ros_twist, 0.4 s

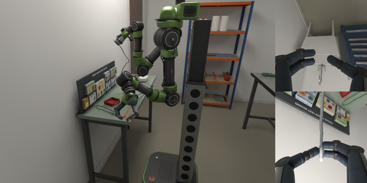R 539 -141 1366, 71 21 -67, -49 83 -26, 6, tips 0 -12 127, 12 11 130, -12 11 130. L 251 515 1053, 13 59 -80, -98 20 -1, 26, tips 0 22 130, 12 -21 131, -12 -21 131. Base. Camera -31 1281 1544, 24 -90 -37, -97 -26 0

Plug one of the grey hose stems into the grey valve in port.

right_twist: {linear: {x: 0.000, y: 0.011, z: 0.001}, angular: {x: -0.01, y: 0.00, z: 0.00}}
right_gripper: {position: 0.000}
right_thumb: {thumb_x: 0.000, thumb_y: 0.000, thumb_z: 0.000}
right_index: {index_x: 0.000, index_y: 0.000, index_z: 0.000}
right_middle: {middle_x: 0.000, middle_y: 0.000, middle_z: 0.000}
left_twist: {linear: {x: 0.000, y: 0.008, z: -0.003}, angular: {x: 0.00, y: 0.00, z: 0.00}}
left_gripper: {position: 0.026}
left_thumb: {thumb_x: 0.000, thumb_y: 0.000, thumb_z: 0.000}
left_index: {index_x: 0.000, index_y: 0.000, index_z: 0.000}
left_middle: {middle_x: 0.000, middle_y: 0.000, middle_z: 0.000}
cmd_vel: {linear: {x: 0.000, y: 0.003}, angular: {z: 0.002}}
